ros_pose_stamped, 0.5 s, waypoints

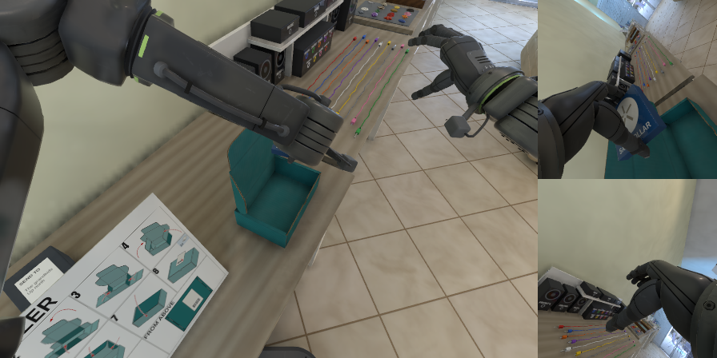R 558 -264 1252, 74 25 -62, 60 17 78, 77, tips 13 -6 105, 18 84 105, 4 84 105, -10 84 102, -23 83 88. L 512 -63 1128, 31 18 -93, -91 33 -24, 81, tips 12 10 103, 18 -86 104, 3 -85 105, -11 -85 103, -23 -84 88. Base. Head 0 52. Camera 132 -2 1485, 61 0 -79, 0 -100 0
right_pose: {position: {x: 0.5584, y: -0.2639, z: 1.2515}, orientation: {x: 0.538, y: 0.722, z: 0.357, w: 0.250}}
right_gripper: {position: 0.0767}
right_thumb: {thumb_x: 0.0127, thumb_y: -0.0055, thumb_z: 0.1046}
right_index: {index_x: 0.0177, index_y: 0.0840, index_z: 0.1052}
right_middle: {middle_x: 0.0037, middle_y: 0.0837, middle_z: 0.1048}
right_ring: {ring_x: -0.0102, ring_y: 0.0843, ring_z: 0.1024}
right_little: {little_x: -0.0232, little_y: 0.0834, little_z: 0.0882}
left_pose: {position: {x: 0.5123, y: -0.0632, z: 1.1276}, orientation: {x: -0.577, y: 0.796, z: -0.020, w: 0.182}}
left_gripper: {position: 0.0806}
left_thumb: {thumb_x: 0.0121, thumb_y: 0.0101, thumb_z: 0.1032}
left_index: {index_x: 0.0181, index_y: -0.0860, index_z: 0.1044}
left_middle: {middle_x: 0.0033, middle_y: -0.0850, middle_z: 0.1052}
left_ring: {ring_x: -0.0107, ring_y: -0.0851, ring_z: 0.1029}
left_little: {little_x: -0.0234, little_y: -0.0837, little_z: 0.0881}
base: {forward: 0.0000, left: 0.0000, turn_left: 0.000}
head: {pan: -0.001, tilt: 0.906}

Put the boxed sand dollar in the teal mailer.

right_pose: {position: {x: 0.5562, y: -0.2636, z: 1.2525}, orientation: {x: 0.538, y: 0.722, z: 0.357, w: 0.251}}
right_gripper: {position: 0.0766}
right_thumb: {thumb_x: 0.0133, thumb_y: -0.0052, thumb_z: 0.1045}
right_index: {index_x: 0.0178, index_y: 0.0841, index_z: 0.1051}
right_middle: {middle_x: 0.0036, middle_y: 0.0839, middle_z: 0.1048}
right_ring: {ring_x: -0.0102, ring_y: 0.0845, ring_z: 0.1024}
right_little: {little_x: -0.0232, little_y: 0.0836, little_z: 0.0880}
left_pose: {position: {x: 0.5105, y: -0.0629, z: 1.1286}, orientation: {x: -0.578, y: 0.795, z: -0.021, w: 0.182}}
left_gripper: {position: 0.0682}
left_thumb: {thumb_x: 0.0105, thumb_y: -0.0067, thumb_z: 0.1064}
left_index: {index_x: 0.0182, index_y: -0.0781, index_z: 0.1061}
left_middle: {middle_x: 0.0035, middle_y: -0.0777, middle_z: 0.1058}
left_ring: {ring_x: -0.0107, ring_y: -0.0802, ring_z: 0.1037}
left_little: {little_x: -0.0233, little_y: -0.0837, little_z: 0.0883}
base: {forward: 0.0092, left: 0.0019, turn_left: -0.037}
